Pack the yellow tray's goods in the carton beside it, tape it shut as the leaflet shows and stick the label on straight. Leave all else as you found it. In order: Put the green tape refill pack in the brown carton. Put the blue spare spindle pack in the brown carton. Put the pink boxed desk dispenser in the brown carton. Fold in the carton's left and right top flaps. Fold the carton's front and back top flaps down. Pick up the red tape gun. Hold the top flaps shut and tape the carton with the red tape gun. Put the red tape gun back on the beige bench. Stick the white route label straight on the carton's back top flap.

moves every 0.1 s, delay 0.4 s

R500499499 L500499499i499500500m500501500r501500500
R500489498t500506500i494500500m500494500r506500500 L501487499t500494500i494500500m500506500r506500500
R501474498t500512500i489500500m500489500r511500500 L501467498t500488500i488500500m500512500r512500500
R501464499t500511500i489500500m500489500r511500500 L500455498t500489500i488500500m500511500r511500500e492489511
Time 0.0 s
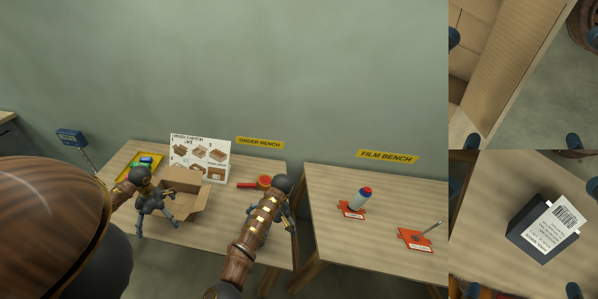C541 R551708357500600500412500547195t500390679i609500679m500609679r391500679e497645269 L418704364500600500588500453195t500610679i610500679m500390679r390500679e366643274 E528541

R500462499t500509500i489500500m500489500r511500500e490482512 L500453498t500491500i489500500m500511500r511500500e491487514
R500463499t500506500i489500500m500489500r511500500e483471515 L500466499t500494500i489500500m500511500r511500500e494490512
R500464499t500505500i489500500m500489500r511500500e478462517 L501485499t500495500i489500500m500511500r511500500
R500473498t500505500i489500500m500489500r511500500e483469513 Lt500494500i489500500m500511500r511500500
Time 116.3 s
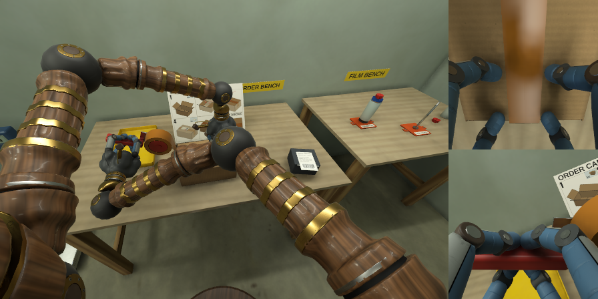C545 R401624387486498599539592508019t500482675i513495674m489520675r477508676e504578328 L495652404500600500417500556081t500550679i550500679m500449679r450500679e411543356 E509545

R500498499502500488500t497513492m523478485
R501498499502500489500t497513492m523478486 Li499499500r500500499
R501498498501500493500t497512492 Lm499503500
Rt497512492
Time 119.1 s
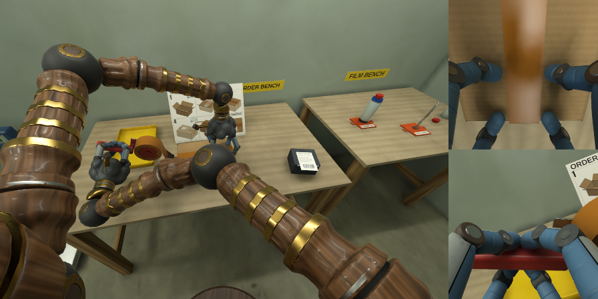C545 R389631385485497599541591509019t500482675i513495674m489521675r477508676e492585319 L495652404500600500417500556081t500550679i550500679m500450679r450500679e412543356 E509545

R514499501500500498500t497510494 Li502501500r499500501
R508498500501500494500t497510494m525480488
R503498500502500489500t497510494
R501499499503500488500t497510494 Li501501500r499499500
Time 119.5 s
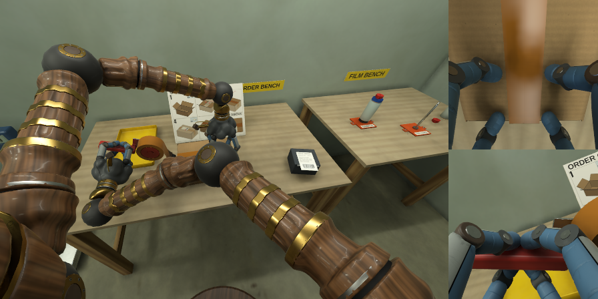C545 R393631385485497599541591509019t500482675i513495674m489521675r477508676e496584322 L495652404500600500417500556081t500550679i549500679m500450679r450501679e412543356 E509545

R502498499503500488500t497510494m528480487 Lm499500500
R502498499503500487500t497510494i491514494
R502498500503500487500t497510495
R502498499502501487500i488499492m518482490r528496486
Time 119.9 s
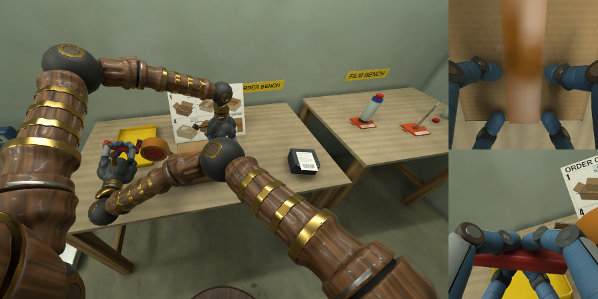C545 R395631386485497599548587510019t500482675i513499673m485520675r475506677e497582323 L495652404500600500417500556081t500550679i551501679m500449679r450501679e411543356 E509545

R502498499502501487500 Li500500501m499501500
R502499499503500487500e494493497
R502499500503500486500 Lr500499500
R503499500502501487500
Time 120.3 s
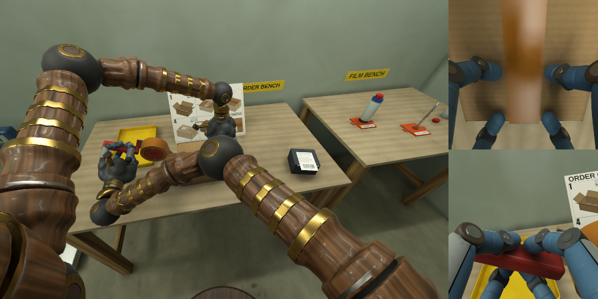C545 R396631386484496599560579513018t500482675i512503673m481519674r473504678e496581323 L495652404500600500417500556081t500550679i550501679m500449679r450501679e411543356 E509545

R503501500502501489500 Li501500500
R503505500502501492500 Lm500502500
R503509499 Li502500500
R503511499
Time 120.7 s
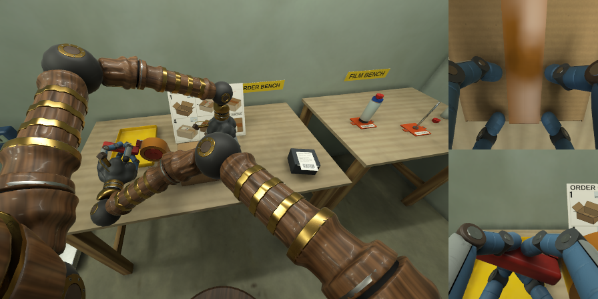C545 R395631386483495598571568516016t500483675i508501670m476519673r471503679e495578322 L495652404500600500417500556081t500550679i550500679m500449679r449500679e412543356 E509545

R506507500500500498500 Lm501502501
R514493502499500505500 Lm502502501r501501501
R523479504498501511500 Lr501501500
R526474505497501513500
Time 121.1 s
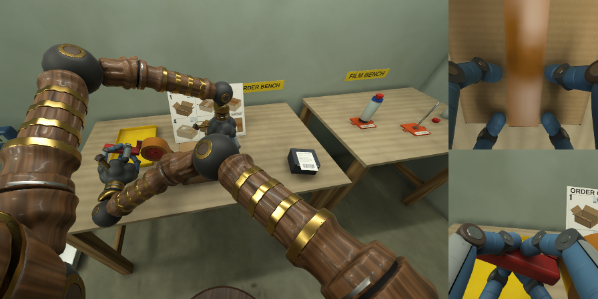C545 R395634385483495598576563516016t500483675i507501670m475518673r471503679e493580321 L495652404500600500417500556081t500550679i549500679m499450679r450499679e412543356 E509545

R526474506497501514500 Li499500500
R528477506498501514500e525488515 Lm502501500
R530480506498501513500
R531481505498501513500 Lm503501500
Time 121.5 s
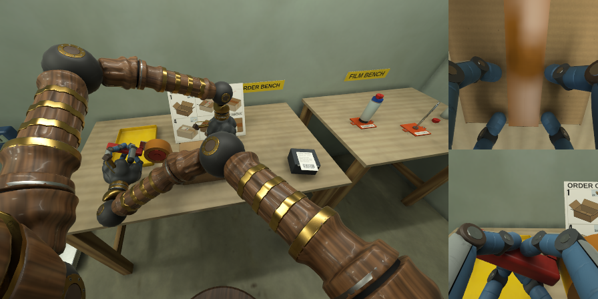C545 R400632386483495598568572515015t500483675i507501670m475518673r470503679e499578325 L495652404500600500417500556080t500550679i550500679m499450679r450500679e412543356 E509545

R528483505498501512500
R518489503499501505500 Lm503501500
hold
Li501500500
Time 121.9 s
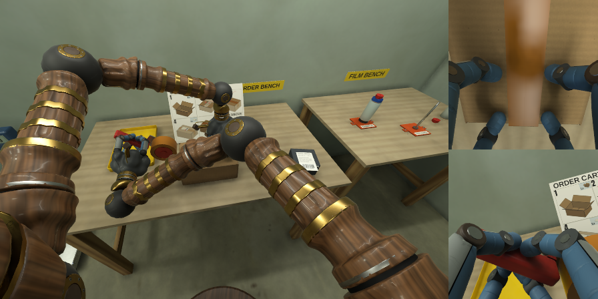C545 R412622389484497599544589510015t500483675i507501670m475518673r470503679e515573334 L495653404501600500417501556080t500550679i549500679m499450679r451500679e411543356 E509545

hold
R502499500501501497500t500513491i488499491m525478487r537497479
R500498499500501499500t500518487i481499485m525470480r544497472 Lm502500499
R497497498500501501500t500519486i480499484m525469479r545497470
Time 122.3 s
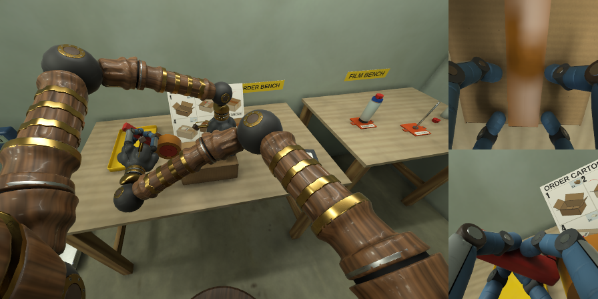C545 R417618390484498599533594508015t500483675i507501670m475518673r470503679e519572336 L495653404500600500417500556080t500550679i549500679m500451679r451500679e411543356 E509545

R492495497499501505500m525469478 Lm501500500r499500500
R488495496498501508500r545496470 Lm499499500
R487494496498500508500 Lm498499501
R488492496499500508500 L500498499
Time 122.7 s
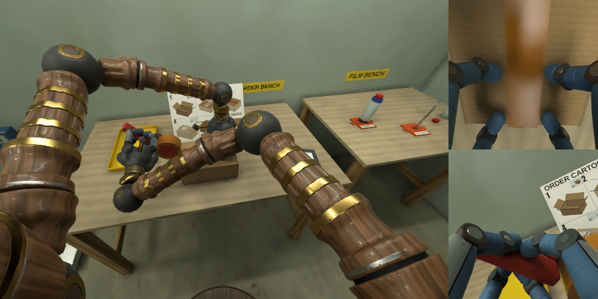C545 R417618390485498599531595507015t500484674i506501669m475518673r471504679e519573336 L495653404500600500417500556079t500550679i550500679m501451678r451500679e411543356 E509545

R492489497499500506500 L500490499i501500501m498499501
R496486498500500503500 L501478499
R499482498 L502465498e499484495
R501481497500499500500e502489501 L501458498i499500500e499479493
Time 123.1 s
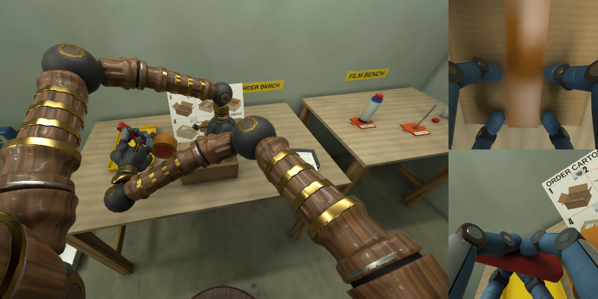C545 R412617389486499599520598504015t500484674i508499670m478519673r472505678e516575334 L495653404500600500417500556079t500550679i550500678m502451678r451500678e411543356 E509545

R502481498e502488502 L499456501e497485494
R501481499e502490501 L495456506e492498497
R501482499e502491501 L489457512e490500497
R502482500e503491501 L485457517e490504498
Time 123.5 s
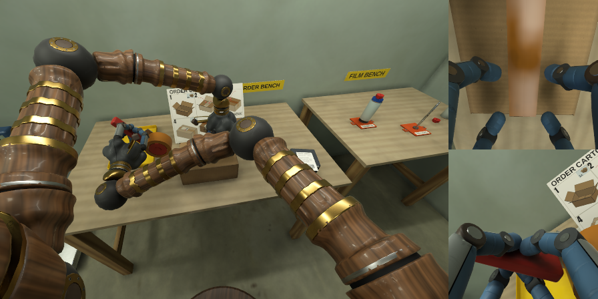C545 R409612388486498599513599503015t500484674i508499670m478519674r472505678e515574334 L495644404500600500417500556081t500550679i551500679m500450679r450500679e410538354 E509545

R505484500e504492502 L482457521e492506499
R509486500e508492503 L479458523e496500499
R521484502500500500500e519490507 L478458524e500496499
R534484505e531488510 L478459524e501504502
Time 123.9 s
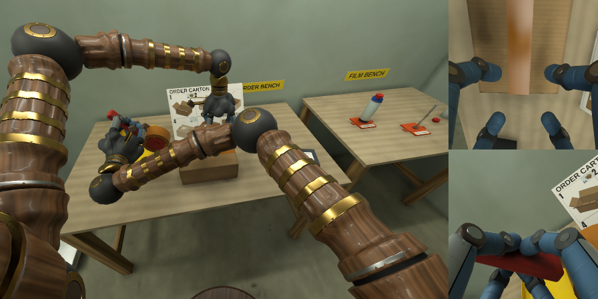C545 R410603388485499599513599503015t500484674i508499670m478519674r472505678e517568335 L491622408500600501417499556081t500550679i550500679m500450679r450500679e405532351 E509545

R544488507499500500500e541489512 L478460523
R549492508e546487511 L476462522
R552493509499500500500 L472466517501500499500
R552493508499500500500 L468472511501500498500
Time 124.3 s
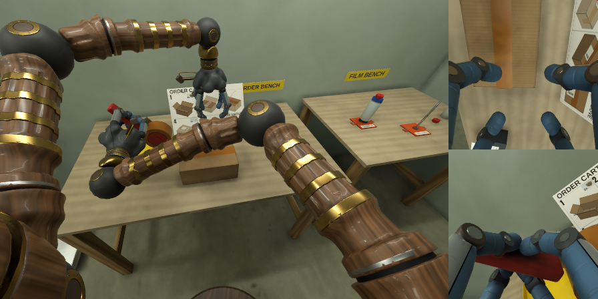C545 R416597389485499599512599503015t500484674i508499670m478518674r472505678e526563338 L481603419500600500417500556081t500550679i550500679m500450679r450500679e404531350 E509545

R551492508499500499500 L461479506501500497500
R551493509498500499500 L457485500501500496500e472501488
R551492509498500500500 L452492494502500494500e462503483
R552492508 L450496490502500493500e458507480
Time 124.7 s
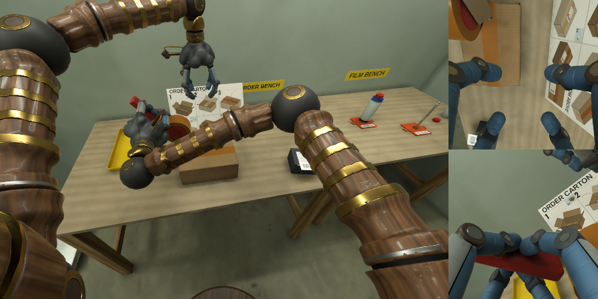C545 R434594393485501599511599501015t500484674i508499670m479519674r472505678e541558341 L471589427501600500417501556081t500550679i550500679m500450679r450500679e402529348 E509545

R551493508499500500500 L448498488501500493500e458511477
R551492509499500500500 L448498488501500493500e461513477
R552492509499500500500 L448499489501500492500e463515476
R552493509498500500500 L449500488501500493500e467515477
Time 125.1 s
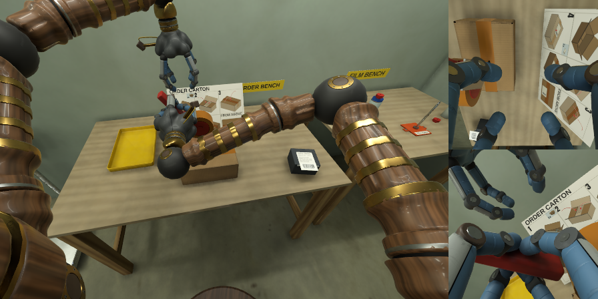C545 R460591398484504599510599498015t500484674i508498670m479519674r473505678e571552341 L449582428509600503418506556081t500550679i550500679m500450679r450500679e383529338 E509545

R551493508 L453501485501500493500e469516476
R549493507499500499500 L459502481501500493500t500501500i501500500e471517476
R539494506499500499500 L467504475501500493500e471518473
R527495504 L475507470501500493500t500502500i502500500m500498500r498500500e472519471
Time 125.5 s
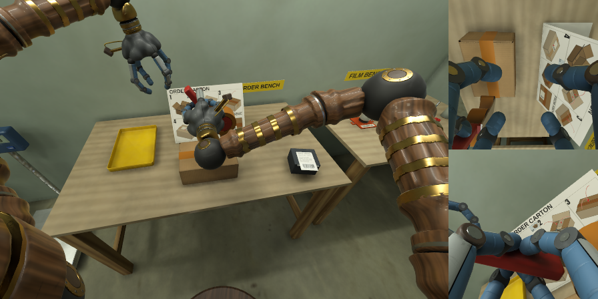C545 R482588402483506598509599496015t500484674i508498670m479519674r473505678e595547336 L426582424521598505419515557081t500550679i550500679m500450679r450500679e365534326 E509545

R514497501 L483512464501500493500e472521468
L491514459501500493500t500503500i503500499m500497499r497500500e473522465
L499516454501500493500r497500500e475523464
R501498499 L504518451500501493500t500502500i503500500m500497500r497500500e477526462
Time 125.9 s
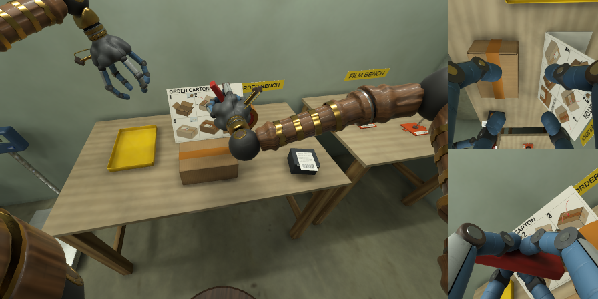C545 R501586406483508598509599494016t500483674i509498670m480519674r473505678e611542328 L409584415531595507421522557081t500551679i551500679m500450679r450500679e350541311 E509545

L507517449501501492500t500502500i503500500m500497500r497500500e479526459
L508518449501500492500t500503500i503500500m500496500r497500500e481530457
L507519449500500493500t500503500i503500500r497500500e485530459
L506519449500501493500t500503500i503500500m500497500r497500500e488531458
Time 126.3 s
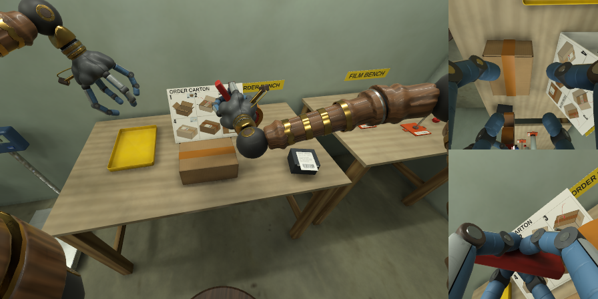C545 R503586406483508598509599494016t500483674i509498670m480519674r473505678e612542327 L406591396541591509423529558087t500554679i553500679m500447678r447500679e338551293 E509545

L506519449501501492500i503500500m500497500r497500500e490533455
L506518451500501493500t500502500i503500500r497500500e494532457
L506514461500501494500t500502500e497525465
L505510473500501496500e499519476
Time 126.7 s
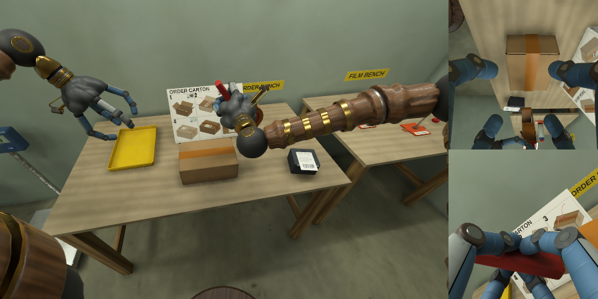C545 R503586407483508598509599494016t500483674i509498670m480519674r473505678e612542327 L409599375551586511427536558094t500557679i557500679m500443679r443500679e330563271 E509545

L503505486
hold
L501500499
hold
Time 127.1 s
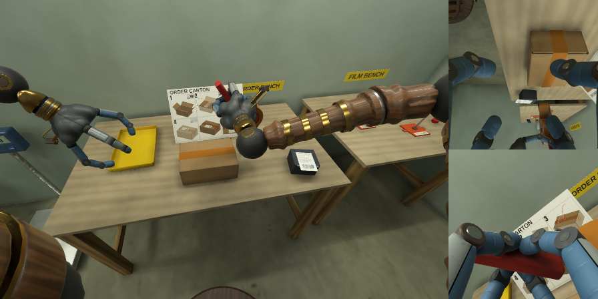C545 R503586407483508598509599494016t500483674i509498670m480519674r473505678e612543328 L412607356559580513431541560099t500559679i559500679m500441679r441500679e329576254 E509545

hold
hold
R501498498
R501498498
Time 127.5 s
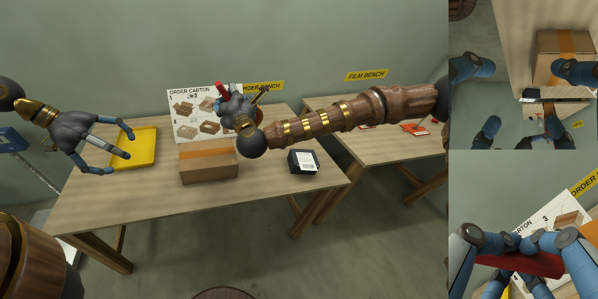C545 R503587407483508598509599493016t500483674i509498670m480519674r473505678e612543328 L412608354559580512432542560099t500560679i560500679m500441679r440500679e329576253 E509545

hold
R501498498
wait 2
B503501501
B511503506
B521506512
B531509517
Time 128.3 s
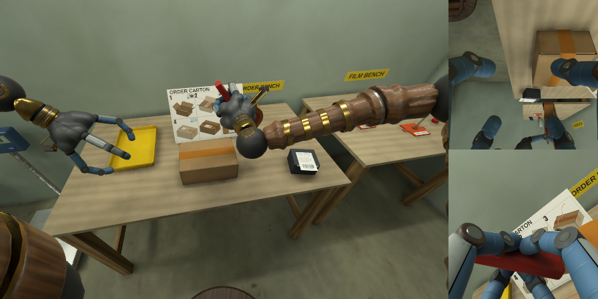C545 R503586407483508598509599494016t500483674i509498670m480519674r473505678e612543328 L412608354559580511432542560099t500560679i560500679m500441679r440500679e329576253 E509545

B538512520
B543513523
B544514524
B543513524
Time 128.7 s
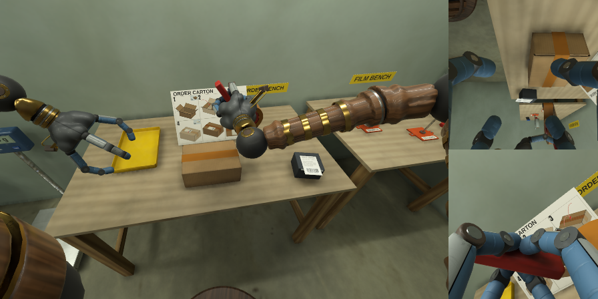C545 R503586408483508598509599494016t500483674i509498670m480519674r473505678e611543329 L412608355559580512432542560099t500560679i560500679m500441679r440500679e328576255 E509545

B539512522
B533510519
B525508514
B516505508
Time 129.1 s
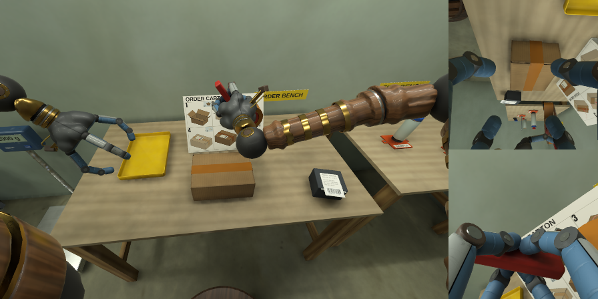C545 R503587407483508598509599493016t500483674i509498670m480519674r473505678e613543324 L412608354559580511432542560099t500560679i560500679m500441679r440500679e329576252 E509545

hold
hold
hold
hold
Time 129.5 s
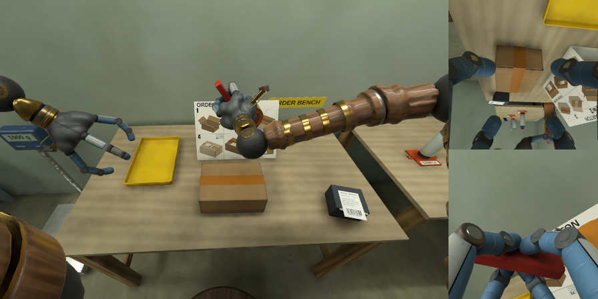C545 R503587406483508598509599493016t500483674i509498670m480519674r473505678e613542325 L412608353560580511432542560099t500560679i560500679m500441679r440500679e329576252 E509545

hold
hold
hold
hold
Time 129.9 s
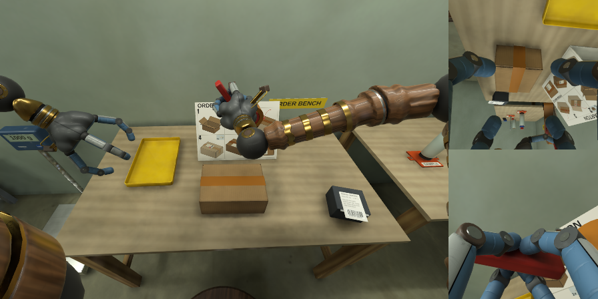C545 R503586407483508598509599494016t500483674i509498670m480519674r473505678e612543328 L412607354559580512432542560099t500560679i560500679m500441679r440500679e329576254 E509545

hold
hold
R506496498498501504500
R512494498494503511500
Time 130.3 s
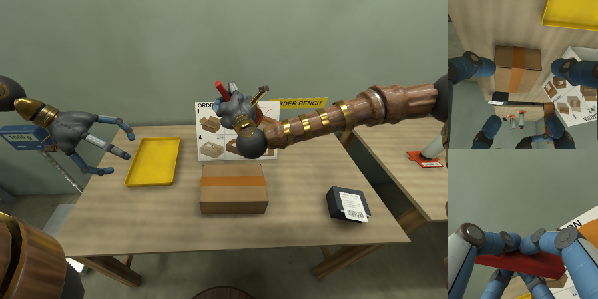C545 R503587406483508598509599493016t500483674i509498670m480519674r473505678e612543327 L412608354559580511432542560099t500560679i560500679m500441679r440500679e329576253 E509545

R518491497491504517500
R522488496489505521500
R524487497488505523500
R524488497488506524500
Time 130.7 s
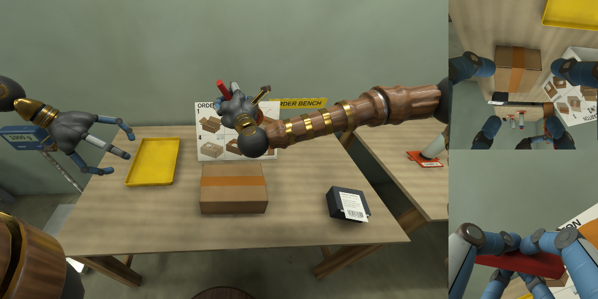C545 R506586406484511598500599489016t500483674i509498670m480519674r473505678e615544326 L412608354559580511432542560099t500560679i560500679m500441679r440500679e329576253 E509545

R524489497488506523500t500520486i477503482r542494472
R524489497489506522500i476505481m516469477r540493472
R527490496488508522500e520516485
R530491495487509523500i474507480m512468477r539491474e519516484
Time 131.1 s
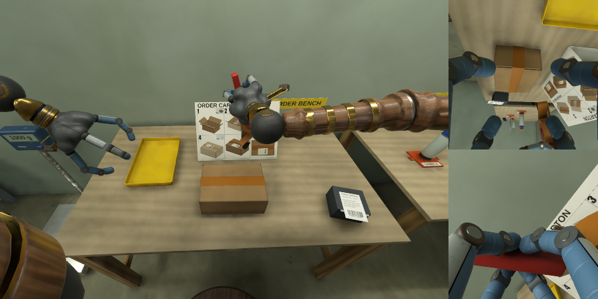C545 R514582406486522597469592475016t500483675i510496671m482519674r474506678e624550322 L412608354559580511432542560099t500560679i560500679m500441679r440500679e329576254 E509545

R532492494487510523500e519516483
R534494494486512522500
R534495494486513521500
R534498494486513520500i474509479m510469477r538489474
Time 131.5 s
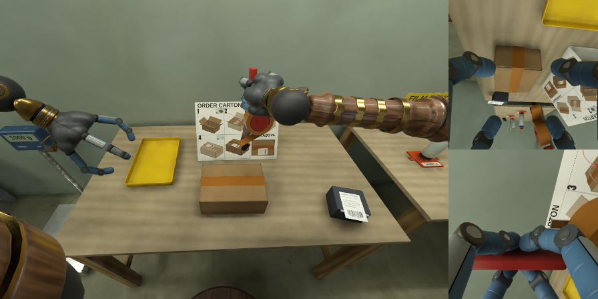C545 R527578404487537592433565464017t500482675i511495671m486519674r476508677e637560312 L412608354560580511432542560099t500560679i560500679m500441679r440500679e329576253 E509545

R534501493487514519500
R535503492487515519500t501521485i473511478m507469477r536488475
R534505492487516519500e510516488
R534507492487517519500t501521485i472512478m505469477r536486475e508515489
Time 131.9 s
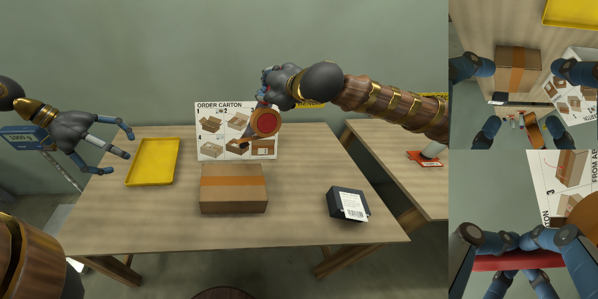C545 R542577402488552585410530469017t500482675i512493672m488519674r477508677e644567305 L412607354559580511432542560099t500560679i560500679m500441679r440500679e329576254 E509545

R533508490487518518500t501521486e507515490
R533509490488519517500t502521486i472513478m504469477e505514491
R533509489488519517500t502521485r536485475e507514489
R533511488488520517500t502521485i472514477m503469477e506514489
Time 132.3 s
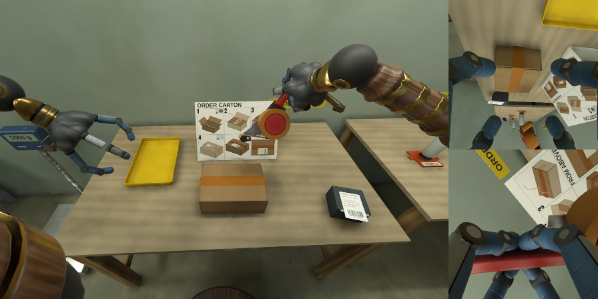C545 R555580399490563577401502486017t500482675i512493672m488519674r477508677e648573301 L412607354559580511432542560099t500560679i560500679m500441679r440500679e328576254 E509545

R533511488488521516500t502521485r536484475e505514490
R532511488489521515500t502521486i472515477m503469477e504512491
R531513489489521515500t502521486m503469477r536483475e504512491
R530514490489522515500t502521486i472516476m502469477e503515491
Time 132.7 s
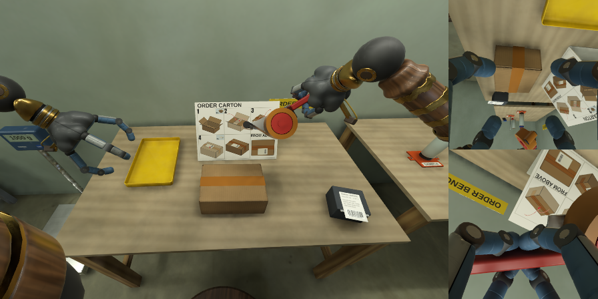C545 R570585395493574567405475517017t500482675i512493672m487519674r477508677e651580295 L412607354559580511432542560099t500560679i560500679m500441679r440500679e328576254 E509545

R529516490490523514500t503521486r536482475e502516491
R528518491490523513500t503521486m502469477e504511490
R527519493491524512500t503521486i471516476m502469477e509498486
R526519495491524512500t503521486m501470477r536481475e507497489
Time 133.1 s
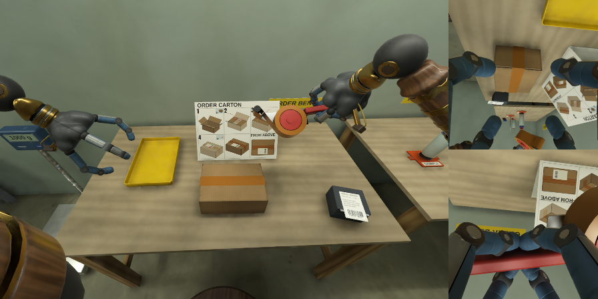C545 R586593389495584554427460555017t500482675i512494672m486519674r477508677e654588289 L412608354559580511432542560099t500560679i560500679m500441679r440500679e328576254 E509545

R524520497492524512500t503521486i471517476e502506494
R522521499492525511500t503521486r537481475e503502494
R520521502492525510500t503521486m503470478e504494495
R519520505493526509500t503520487i472515476r539482474
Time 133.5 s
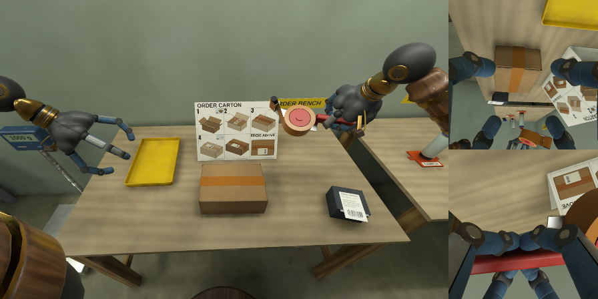C545 R598602386497590543460459582016t500482675i511495672m485518674r476507677e656589284 L412608354559580511432542560099t500560679i560500679m500441679r440500679e328576254 E509545

R516521507494526509500t503520487m506471479r540482473e495509506
R511521510495526508500t504519486e493510509
R508521513495526507500t504519487m507471480r541483472e490509514
R505521515495526507500t504519487e488510516
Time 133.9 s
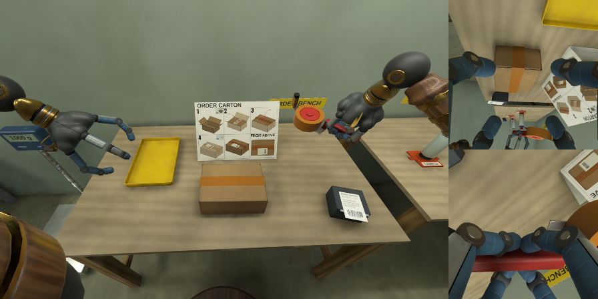C545 R607613387499595532501468595015t500483674i510497671m481518673r474506678e657589283 L412608354559580511432542560099t500560679i560500679m500441679r440500679e328576254 E509545

R500521518496527506500t504519487m508471480e485510520
R498521519496527505500t504519487e483510522
R496521520496527504500t504519487e482509522
R495520521497527503500t504519487i474512476r542484471e481508522
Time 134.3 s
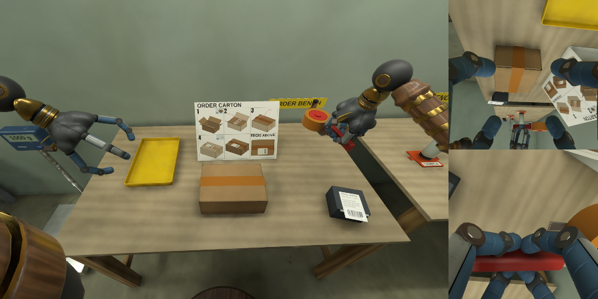C545 R611624393499598522542480588014t500484674i510498671m480518673r473505679e653593289 L412608354559580511432542560099t500560679i560500679m500441679r440500679e328576254 E509545

R494520521498527503500i477501482m521470479r543495470e480507522
R494520521498527502500e479507521
R494519520498527502500e479506521
R494519519499527501500i475505479m516470478r540493472e479506520
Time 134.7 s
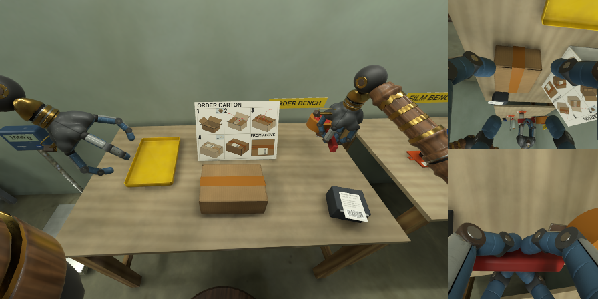C545 R609634402500599513576491564014t500484674i509499671m479517673r473505679e644596300 L412607354559580511432542560099t500560679i560500679m500441679r440500679e328576253 E509545

R495517516499527500500t500521486i473509478m510470478r537490474e481506515
R496516513500526500500i472511477m507469477r535488475e483506513
R497515510500526500500e485507510
R498514507500525500500t501521486i472512477m506469477r536487475e486507509
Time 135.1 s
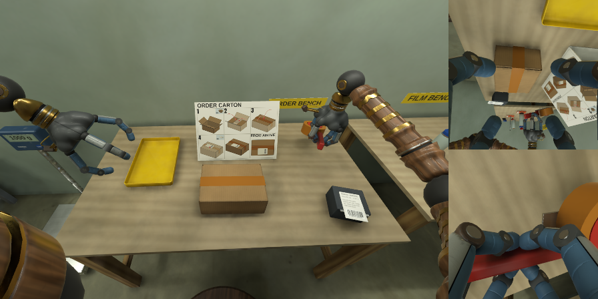C545 R607643410501600507595497532016t500482675i512493673m488518674r477509677e637598307 L412608354559580511432542560099t500560679i560500679m500441679r440500679e328576253 E509545

R499513505501523500500e489507507
R499514504501520499500t501521486i472513477m505469477r536485476
R499519503501516499500t501521486i471514476
R499524501501512499500t502521486m504469476r536484475
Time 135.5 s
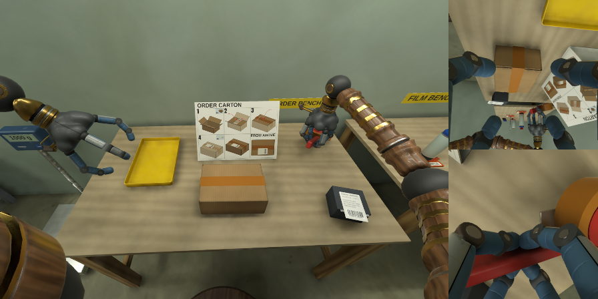C545 R605651416502600502600499492016t500483675i512493673m488518674r478509677e629600314 L412608354559580511432542560099t500560679i560500679m500441679r440500679e328576253 E509545

R501528500501506499500t502521486i472514476m504469477
R501529499t502521486i472515476r536483475e495512499
R501525499t502521486m504470477e496509499
R501519499t502521486i473516478m504470478e496507499
